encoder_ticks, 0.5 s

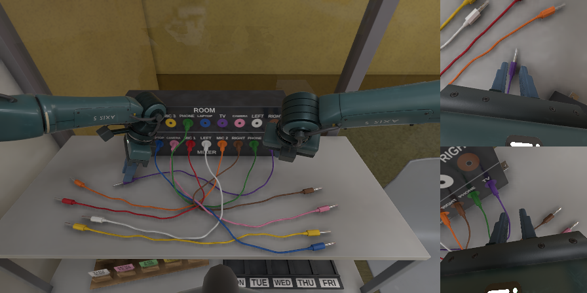R joints 105 36 -115 110 -114 73 -83, 517 -166 902, 46 -15 -87, -30 -95 0, 23. L joints 91 27 -112 73 -92 97 -20, 507 257 837, -20 44 -88, 91 41 -1, 23. Torso joints 346. Base. Head 0 41. Camera 113 0 1282, 75 0 -66, 0 -100 0
3240,2456,741,3296,747,2874,1109,23,3084,2354,779,2884,997,3156,1820,23,346,0,0,2048,2049,2517

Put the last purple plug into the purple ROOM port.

3245,2460,732,3440,766,3032,1448,23,3085,2355,779,2885,996,3156,1820,23,346,0,0,2048,2049,2516
